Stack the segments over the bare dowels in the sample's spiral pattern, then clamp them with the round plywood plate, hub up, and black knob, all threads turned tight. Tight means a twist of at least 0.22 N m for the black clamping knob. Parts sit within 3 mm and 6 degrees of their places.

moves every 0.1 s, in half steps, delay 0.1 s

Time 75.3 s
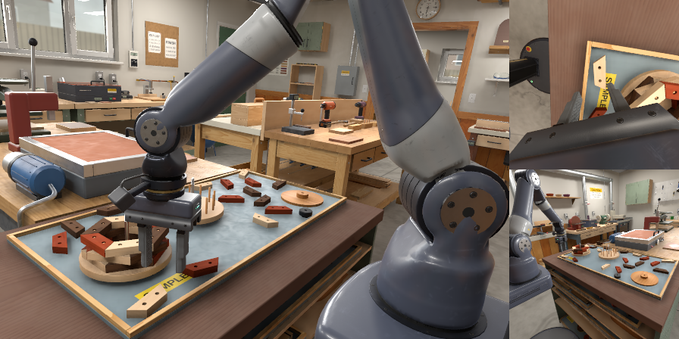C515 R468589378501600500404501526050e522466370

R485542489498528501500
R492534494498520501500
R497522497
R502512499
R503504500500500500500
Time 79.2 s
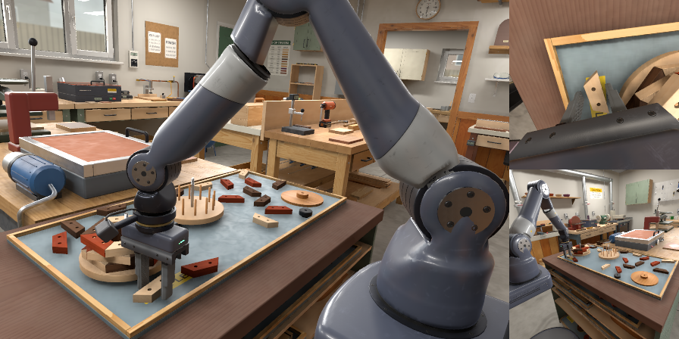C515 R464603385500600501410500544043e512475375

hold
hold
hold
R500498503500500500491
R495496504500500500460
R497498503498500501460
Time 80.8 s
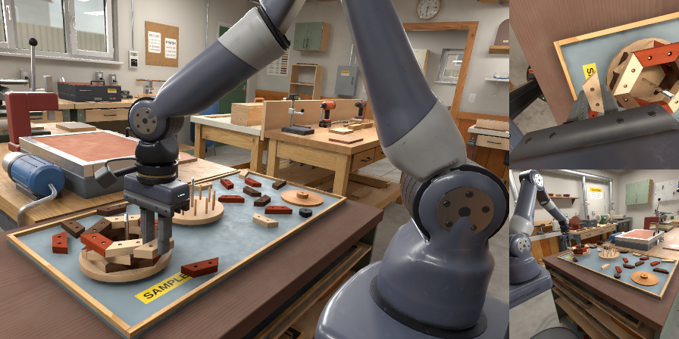C515 R464580393500600500418500557027e526465377

R507466584500536500500
R507472587500536500500
R509478588502536499500
R509482588502536499500
R509484588500536500500
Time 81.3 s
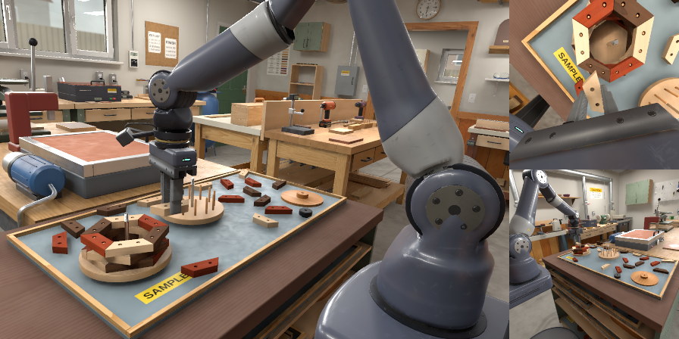C515 R466572418500600500445500584027e528466386

R507488587500534500500
R509490588500534500500
R509492588501536502500
R509494588501536502500
R509496588502534499500
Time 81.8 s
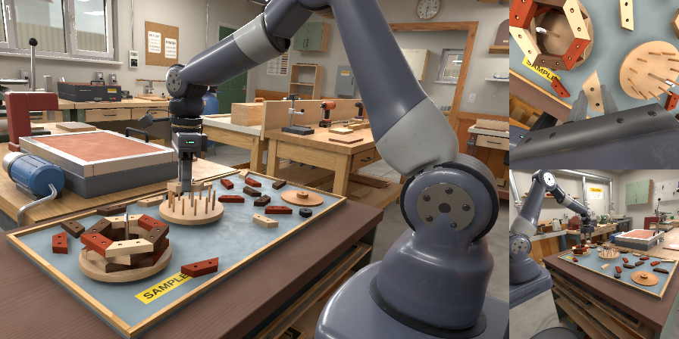C515 R468570442500600499476501597027e527470398

R507498587502534499500
R509502588501536502500
R509504588501536502500
R509506588500536500500
R507510587500534500500
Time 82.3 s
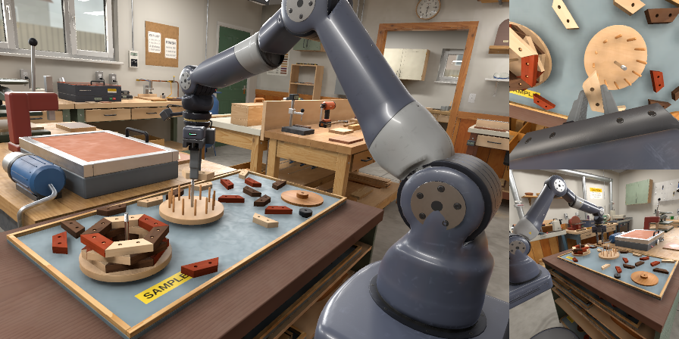C515 R470570465500600500507500600027e525480411

R507516584501534502500
R507522584501536502500
R508534576502536499500
R507544563502532499500
R502542536501520502500
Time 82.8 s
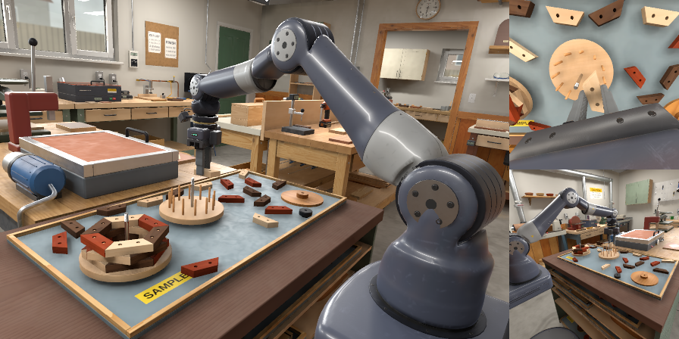C515 R472577487501600499539500592027e522497425

R502534514501512502500
R501518502
hold
hold
hold
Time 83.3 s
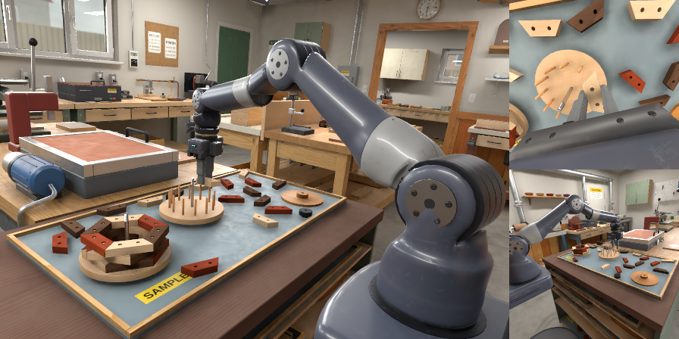C515 R472583490500600500546500589027e522500427

hold
hold
R500498497
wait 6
R500498500
R500498503
R500502503
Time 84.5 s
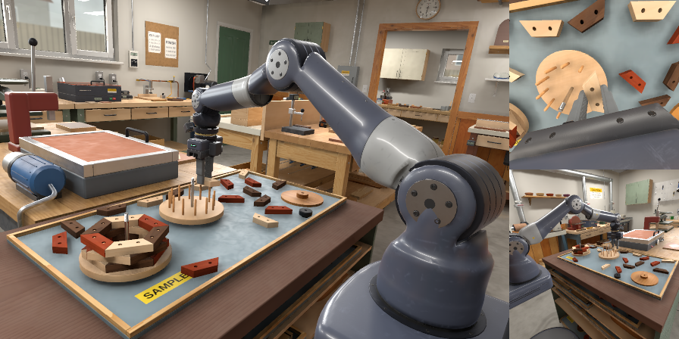C515 R472583490500600500546500589027e522500427

R502504499
R502506499
R502506499
R502510499
R502510499
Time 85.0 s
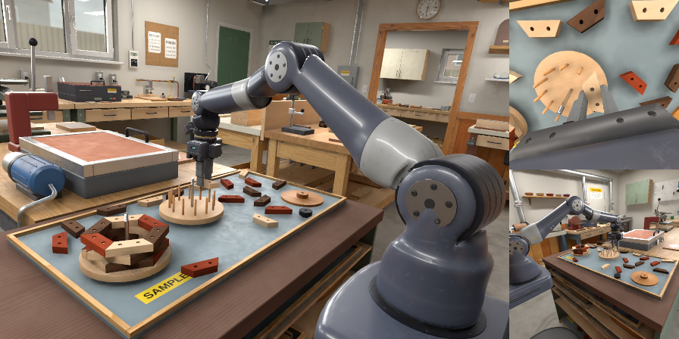C515 R472586491500600500546500589027e521501427

R502506499
hold
hold
R503512500
R503524500
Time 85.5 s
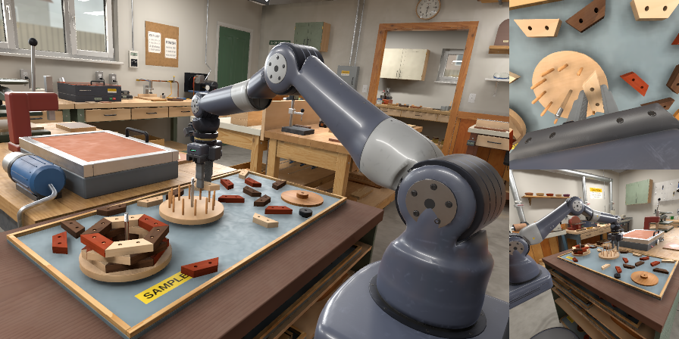C515 R472588491500600500546500589027e521502428

R503530500
R503528500
R503524500
R502520499
R502514499
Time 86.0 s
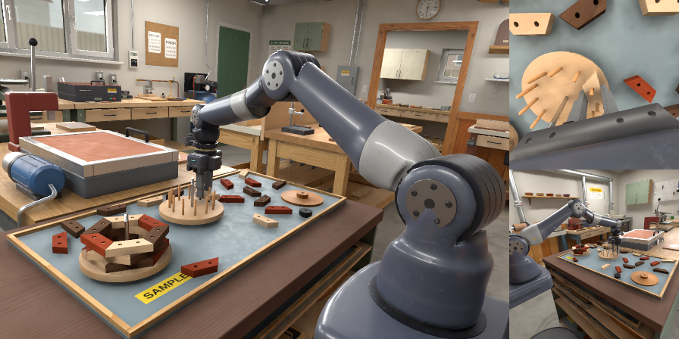C515 R472596491500600500546500589027e520505429

R502510499
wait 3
R502498499500500500510
R502498499500500500507
hold
hold
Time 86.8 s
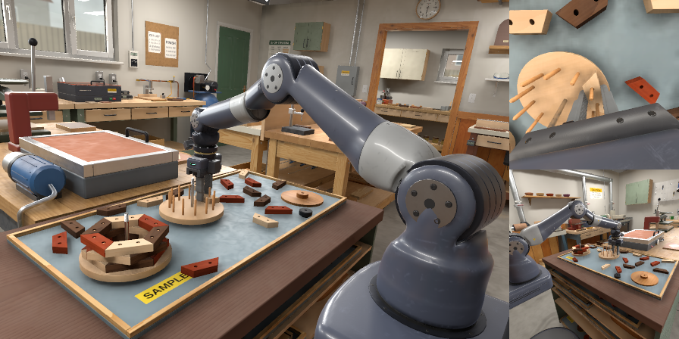C515 R472597491500600500546500589027e520506429

hold
hold
R502478499
R502442499
R502412499
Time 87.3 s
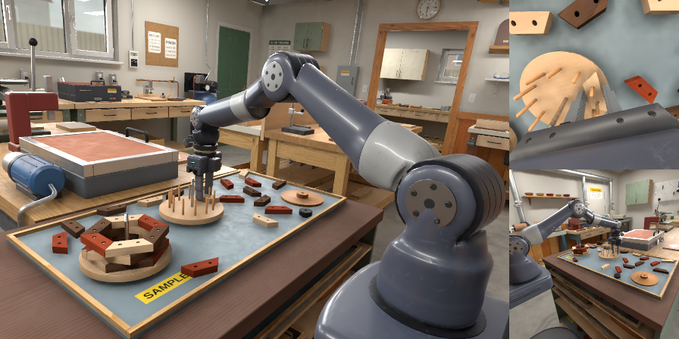C515 R472591491500600500546500589034e521504428

R499398498500498500500
R481414482500488500516
R453446453500476500500
R432476432500470500500
R422498427500466500500
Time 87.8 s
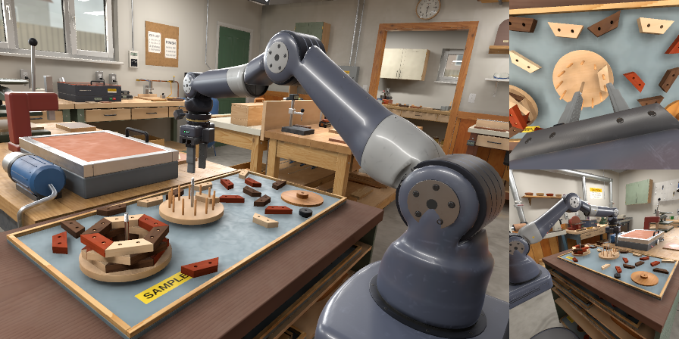C515 R463573482500600500532500595050e518497421

R422510427500466500500
R425520427500466500500
R425528427500466500500
R428536430500466500500
R433548433498466501500
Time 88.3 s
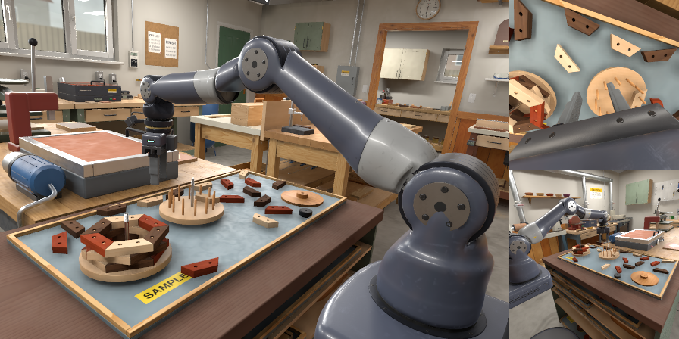C515 R439581461501600500497500600050e507503413

R439558439498466501500
R451568453500468500500
R467576468500472500500
R484570482498480501500
R496548493
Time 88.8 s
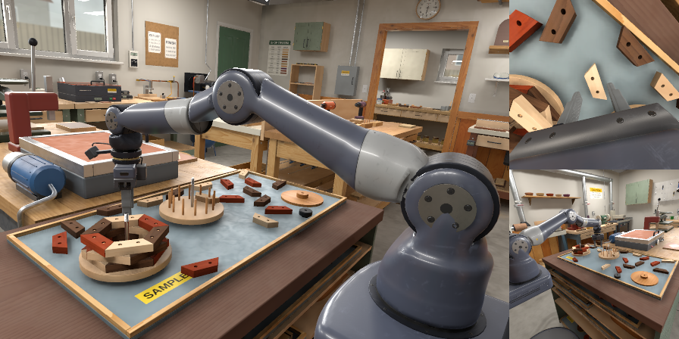C515 R429598452501600500473501596050e498517409

R502530499501498502500
R503518500
R503510500
hold
hold
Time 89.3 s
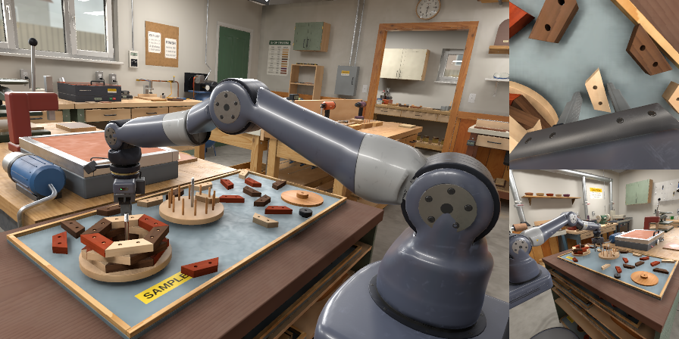C515 R429603452500600500472500596050e497520409

hold
hold
hold
R504498502
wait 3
R502494506500500500488
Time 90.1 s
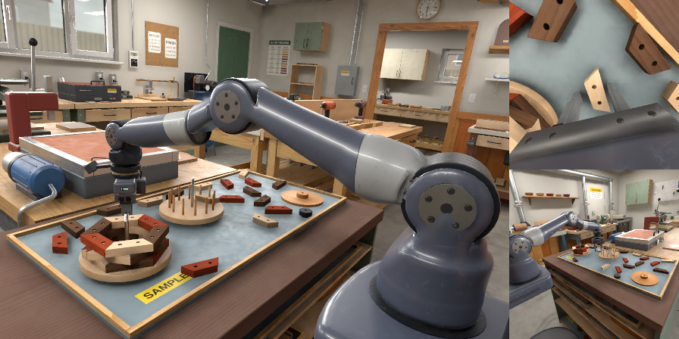C515 R429603452500600500472500596049e497519409

R502492511500502500460
R501494510500502500460
R501496504500500500465
R503498500
R504496499500498500500
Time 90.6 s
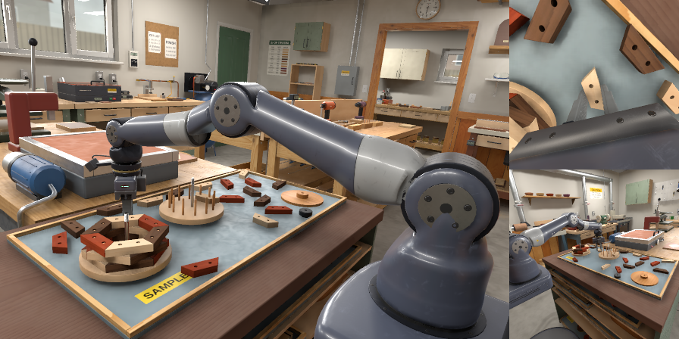C515 R429602454501600500473500596027e497521410

R503482500500486500500
R504468502500472500500
R511462504500456500500
R518464505500442500500
R525466507500432500500
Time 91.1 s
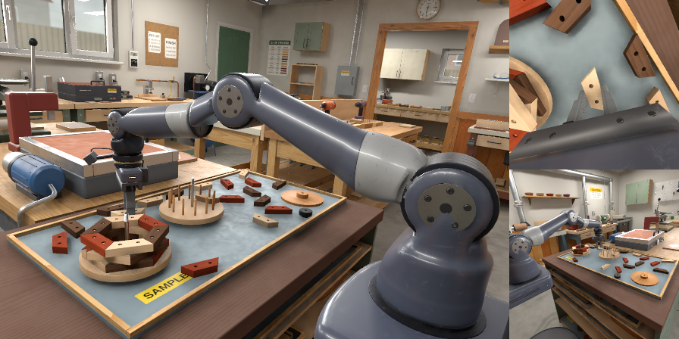C515 R431595455500600500443500582027e499515410

R529466509500426500500
R533466511500426500500
R536470511499426498500
R537472512499424498500
R537474512500424500500
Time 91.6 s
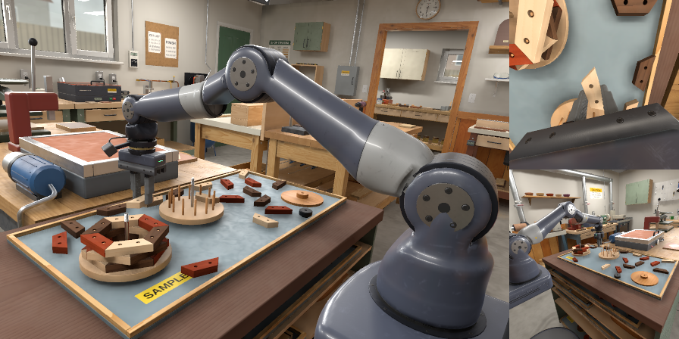C515 R439587457500600500403500526027e505503411

R539476511500424500500
R542478511502424499500
R542480514502424499500
R542480514500424500500
R542482514500424500500
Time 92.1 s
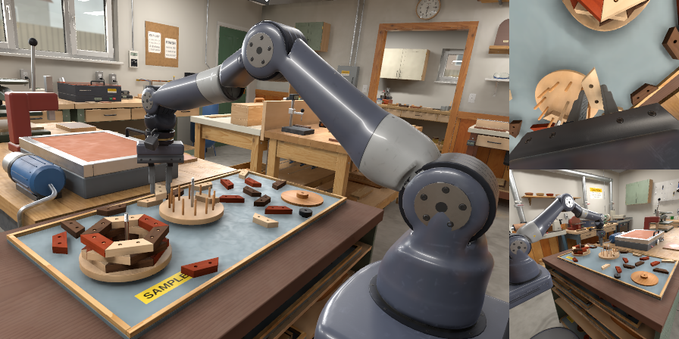C515 R451581461500600500414500449027e512494411

R543486513500424500500
R539494511500432497500
R533500511500442497500
R522510507500460500500
R510516502500478500500
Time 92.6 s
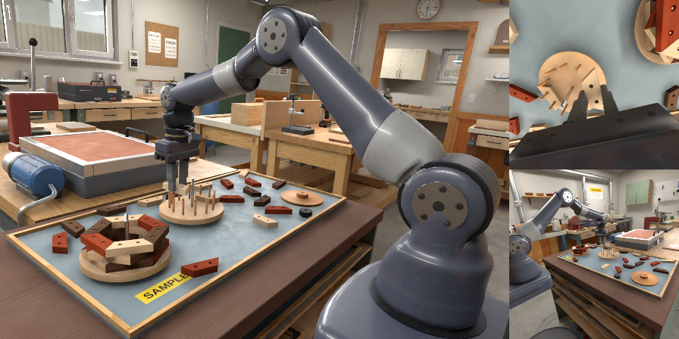C515 R459581464500600500449500414027e517489412

R504514499500490500500
hold
hold
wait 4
R500500500
R497502500500498500500
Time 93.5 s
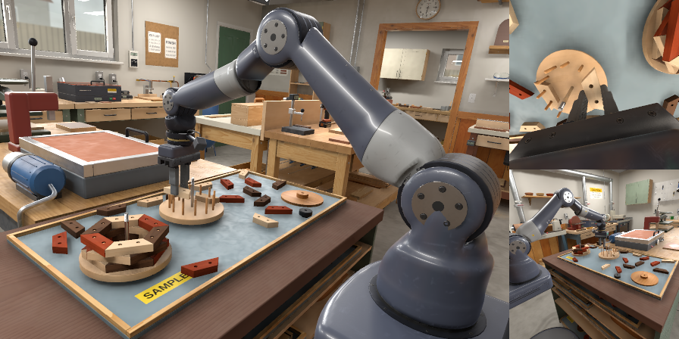C515 R459583464500600500453500412027e516490413

R497502500
R500504500
R503506500
R503508500
R502510499
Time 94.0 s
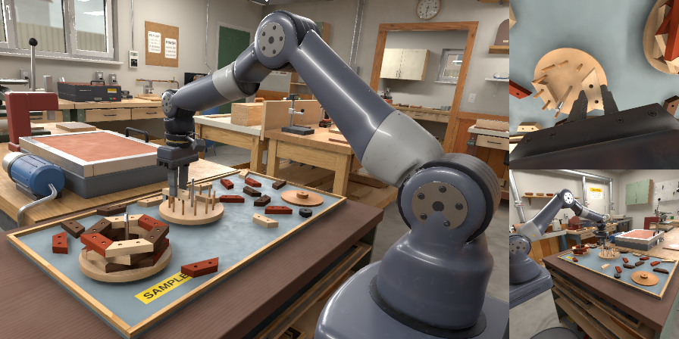C515 R458585464500600500454500411027e516491413

R502512499
hold
hold
hold
R502510499
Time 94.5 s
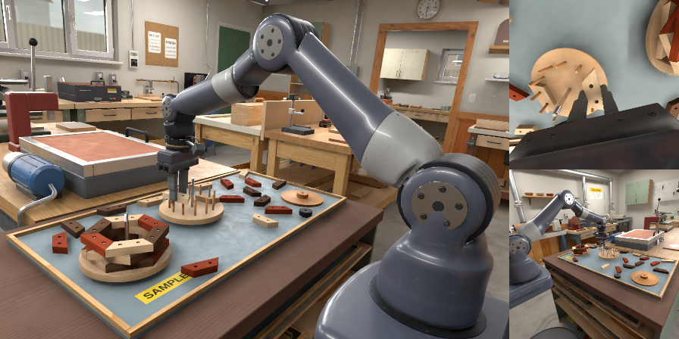C515 R458587464500600500454500411027e515492413

R502524496
R502530496
R502528499
R502524499
R502520499
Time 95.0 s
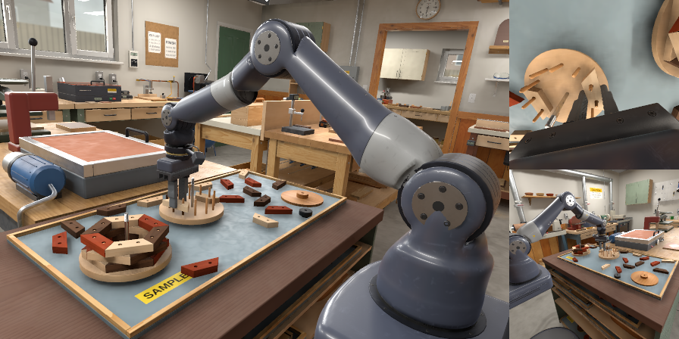C515 R458594464500600500454500411027e514495415

R502514499
R502510499
hold
hold
R502502499500500500510
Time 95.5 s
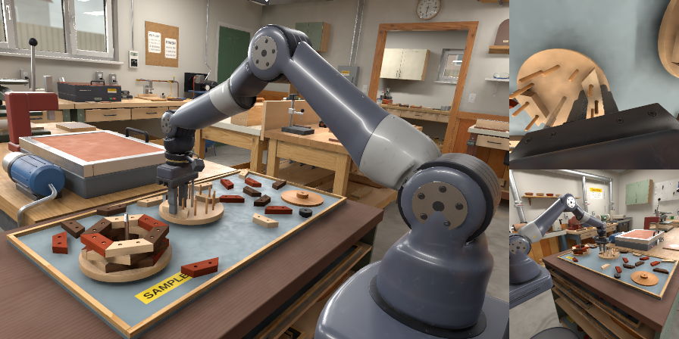C515 R458596464500600500454500411027e513496415

R502502499500500500507
hold
hold
R502478499
R502444499
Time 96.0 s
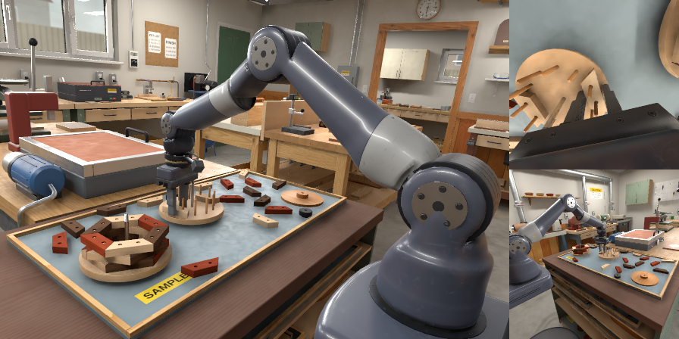C515 R458597464501600500454500411034e513495415

R503416500
R506404500500498500500
R525416510500492500516
R559442525500486500500
R588468537500480500500
